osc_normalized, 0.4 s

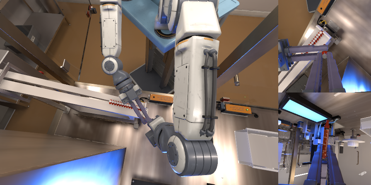R 644 485 288, 4 90 -43, -100 4 0, 9. L 645 503 320, -1 -44 -90, 3 90 -44, 10. Camera 706 549 785, -20 -32 -92, -81 59 -3

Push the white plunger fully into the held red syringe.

[0.000, 0.000, 0.000, 0.000, 0.000, 0.000, 1.00, 0.002, -0.005, -0.018, 0.000, 0.000, 0.000, 1.00]
